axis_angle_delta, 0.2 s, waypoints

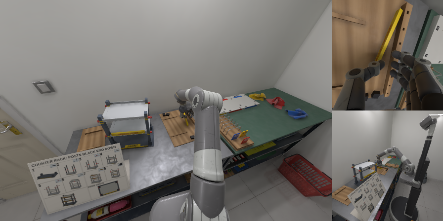R 754 -236 89, 13 -36 -92, 24 -89 38, 14, tips 0 -19 174, 30 19 177, 0 18 177, -30 18 177. Base. Camera 24 137 804, 75 -17 -64, -22 -97 0

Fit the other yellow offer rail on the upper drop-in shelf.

position: 0.7 0.0 0.2; rotation: 0.37 0.09 -0.93 7.6; gripper: 1.9; thumb: 0.0 -0.2 0.1; index: 0.0 0.1 0.1; middle: 0.0 0.1 0.0; ring: 0.0 0.1 0.0
base: 0.0 0.0 0.0
